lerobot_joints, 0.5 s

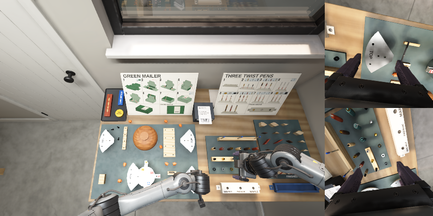R joints 8 77 -54 123 -55 -35 39, 220 -359 1030, 0 0 -100, -99 17 0, 94. L joints 4 -4 -73 78 -20 -84 93, 155 -152 936, 0 0 -100, 0 100 0, 94. Torso joints 786. Base. Head 0 69. Camera 216 0 1813, 36 0 -93, 0 -100 0
{"right_j1.pos": 7.9, "right_j2.pos": 77.1, "right_j3.pos": -54.2, "right_j4.pos": 123.5, "right_j5.pos": -55.5, "right_j6.pos": -34.9, "right_j7.pos": 39.5, "right_grip.pos": 100, "left_j1.pos": 4.0, "left_j2.pos": -4.5, "left_j3.pos": -72.7, "left_j4.pos": 78.4, "left_j5.pos": -20.1, "left_j6.pos": -83.6, "left_j7.pos": 92.5, "left_grip.pos": 100, "t1.pos": 785.9, "forward.pos": 0.0, "left.pos": 0.0, "turn_left.pos": 0.0, "pan.pos": 0.0, "tilt.pos": 68.7}

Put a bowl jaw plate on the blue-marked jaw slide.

{"right_j1.pos": 7.9, "right_j2.pos": 77.1, "right_j3.pos": -54.2, "right_j4.pos": 123.5, "right_j5.pos": -55.5, "right_j6.pos": -34.9, "right_j7.pos": 39.5, "right_grip.pos": 100, "left_j1.pos": 3.9, "left_j2.pos": -4.3, "left_j3.pos": -72.9, "left_j4.pos": 78.5, "left_j5.pos": -20.0, "left_j6.pos": -83.4, "left_j7.pos": 92.5, "left_grip.pos": 100, "t1.pos": 785.9, "forward.pos": 0.0, "left.pos": 0.0, "turn_left.pos": 0.0, "pan.pos": 0.1, "tilt.pos": 68.7}
